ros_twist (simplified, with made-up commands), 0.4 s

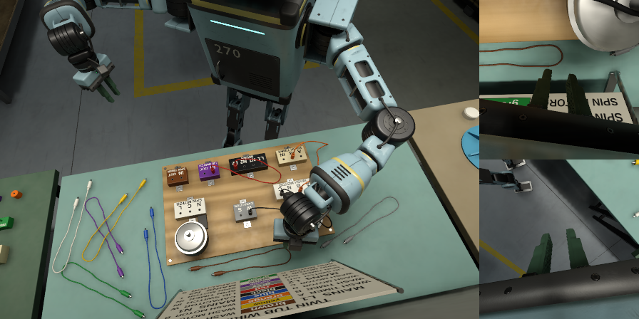R 379 -338 238, 0 15 -99, 100 1 0, 23. L 567 357 88, 13 7 -99, -32 95 2, 23. Base. Camera 763 323 916, -42 -23 -88, -41 91 -5

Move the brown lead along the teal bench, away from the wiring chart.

right_twist: {linear: {x: 0.000, y: 0.000, z: 0.000}, angular: {x: 0.00, y: 0.00, z: 0.00}}
right_gripper: {position: 0.023}
left_twist: {linear: {x: 0.011, y: 0.021, z: -0.060}, angular: {x: -0.06, y: 0.04, z: 0.20}}
left_gripper: {position: 0.023}
cmd_vel: {linear: {x: 0.000, y: 0.000}, angular: {z: 0.000}}
